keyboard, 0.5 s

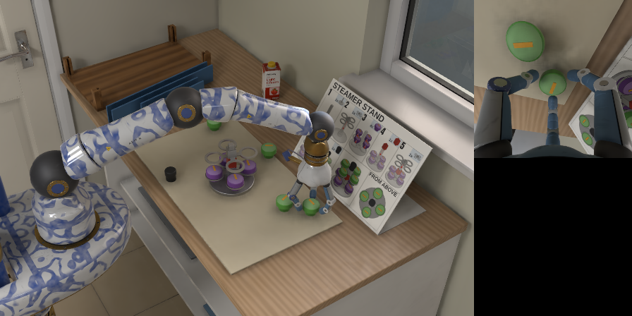R 194 1151 1230, 0 100 0, 95 0 32, 53, tips 0 -34 147, 30 17 146, -30 17 146. Camera 1192, 0 63 78, 100 0 0

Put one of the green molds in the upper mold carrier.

> a1 r3 x27 thumb 0 14 -4 index -15 -9 -5 middle 15 -9 -5
